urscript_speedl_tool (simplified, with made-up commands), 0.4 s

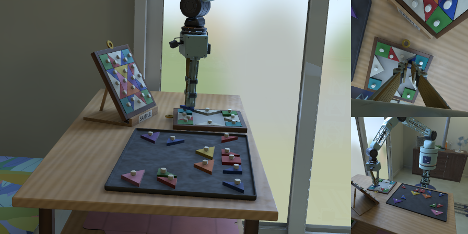R 73 462 2076, 0 100 0, -17 0 98, 13. Camera 1293, 1 25 97, 100 -4 0

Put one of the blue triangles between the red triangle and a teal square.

speedl(in_tool([0.000, -0.001, 0.028, 0.00, 0.00, 0.00]), a=5)
rq_move(242)
